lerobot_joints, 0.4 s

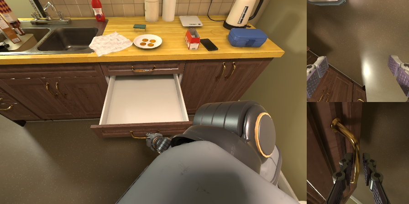R joints -46 4 122 -12 -40 -42, 322 -258 654, 61 -14 -78, -59 57 -56, 19. L joints -1 136 118 132 -69 20, 402 338 1056, 0 0 -100, 0 100 0, 106. Torso joints 644. Camera 102 -55 1372, 41 -46 -79, -74 -67 0
{"right_j1.pos": -46.0, "right_j2.pos": 3.6, "right_j3.pos": 122.2, "right_j4.pos": -12.0, "right_j5.pos": -39.6, "right_j6.pos": -41.6, "right_grip.pos": 18, "left_j1.pos": -1.1, "left_j2.pos": 135.8, "left_j3.pos": 117.8, "left_j4.pos": 131.9, "left_j5.pos": -69.5, "left_j6.pos": 20.3, "left_grip.pos": 100, "t1.pos": 644.3}

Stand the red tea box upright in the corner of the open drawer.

{"right_j1.pos": -48.4, "right_j2.pos": 2.3, "right_j3.pos": 125.3, "right_j4.pos": -11.7, "right_j5.pos": -39.6, "right_j6.pos": -42.2, "right_grip.pos": 29, "left_j1.pos": -1.0, "left_j2.pos": 135.8, "left_j3.pos": 117.8, "left_j4.pos": 131.9, "left_j5.pos": -69.5, "left_j6.pos": 20.3, "left_grip.pos": 100, "t1.pos": 644.4}
